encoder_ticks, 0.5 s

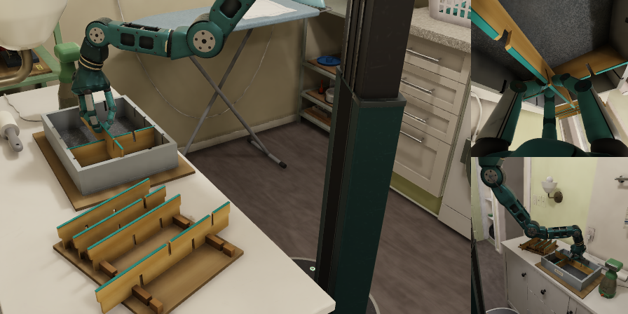R joints 12 30 67 5 -71 -156, 566 -39 91, -12 38 -92, -84 46 30, 0, tips 0 -6 151, 11 6 152, -5 3 151. Torso joints 811. Base. Camera 289 1136 689, -6 -86 -51, -100 7 0
2181,2388,2812,2107,1239,273,0,0,-6,151,11,6,152,-5,3,151,811,0,0,2048

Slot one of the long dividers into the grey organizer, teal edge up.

2162,2431,2702,2066,1265,289,33,0,19,134,-23,-13,123,25,-15,123,811,0,0,2048
